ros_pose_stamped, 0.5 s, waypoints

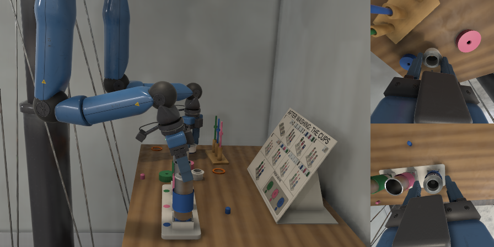R 403 -201 179, 29 9 -95, 31 -95 1, 64. L 334 365 73, 0 0 -100, -46 -89 0, 48. Base. Camera 558 -1164 586, -16 95 -27, 98 17 3
right_pose: {position: {x: 0.4035, y: -0.2010, z: 0.1787}, orientation: {x: -0.976, y: -0.154, z: -0.150, w: 0.020}}
right_gripper: {position: 0.0638}
left_pose: {position: {x: 0.3338, y: 0.3650, z: 0.0729}, orientation: {x: -0.972, y: 0.236, z: -0.001, w: 0.000}}
left_gripper: {position: 0.0485}
base: {forward: 0.0000, left: 0.0000, turn_left: 0.000}

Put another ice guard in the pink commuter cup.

right_pose: {position: {x: 0.3642, y: -0.2100, z: 0.1984}, orientation: {x: -0.984, y: -0.152, z: -0.097, w: 0.013}}
left_pose: {position: {x: 0.3407, y: 0.3126, z: 0.0999}, orientation: {x: -0.971, y: 0.240, z: -0.006, w: -0.001}}
left_gripper: {position: 0.0390}
base: {forward: 0.0000, left: -0.0001, turn_left: 0.000}
